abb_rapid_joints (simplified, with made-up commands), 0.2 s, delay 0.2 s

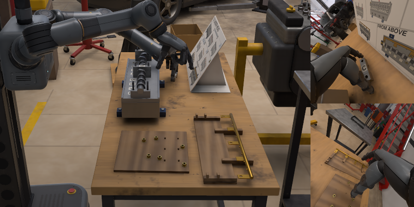R joints 120 91 -106 106 88 -65 52, 620 -340 309, -1 0 -100, 98 -21 -1, 71, tips 16 -13 122, 29 105 123, 6 44 75, -13 40 67. L joints 79 43 -90 70 63 -91 124, 701 267 26, 0 0 -100, -22 -98 0, 68, tips 17 13 122, 29 -101 125, 6 -44 75, -13 -40 66. Torso joints 585. Base. Camera 416 -1727 865, 9 89 -45, 100 -9 0
T_ROB_R: MoveAbsJ [119.8,90.8,-106.3,106.3,88.0,-65.3,51.8], v10, fine, tool0;
T_ROB_R: g_MoveTo 71.0;
T_ROB_R: Set_thumb [16.4,-13.0,121.8];
T_ROB_R: Set_index [28.9,104.8,123.5];
T_ROB_R: Set_middle [5.6,44.2,75.1];
T_ROB_R: Set_ring [-13.1,40.4,66.7];
T_ROB_L: MoveAbsJ [78.5,42.8,-89.6,69.8,62.8,-90.5,124.4], v10, fine, tool0;
T_ROB_L: g_MoveTo 68.5;
T_ROB_L: Set_thumb [17.0,12.7,121.9];
T_ROB_L: Set_index [28.5,-101.0,125.1];
T_ROB_L: Set_middle [5.6,-43.5,74.6];
T_ROB_L: Set_ring [-13.1,-40.1,66.1];
Set_torso [585.2];
Set_base [0.0,0.0,0.0];

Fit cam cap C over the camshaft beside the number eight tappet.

T_ROB_R: Set_thumb [16.5,-13.0,121.9];
T_ROB_R: Set_index [29.0,105.0,123.4];
T_ROB_R: Set_middle [5.6,44.3,74.3];
T_ROB_R: Set_ring [-13.1,40.4,66.8];
T_ROB_L: g_MoveTo 48.8;
T_ROB_L: Set_thumb [17.1,-2.3,123.9];
T_ROB_L: Set_index [27.5,-90.1,125.4];
T_ROB_L: Set_middle [5.6,-43.5,74.7];
T_ROB_L: Set_ring [-13.3,-40.4,66.1];
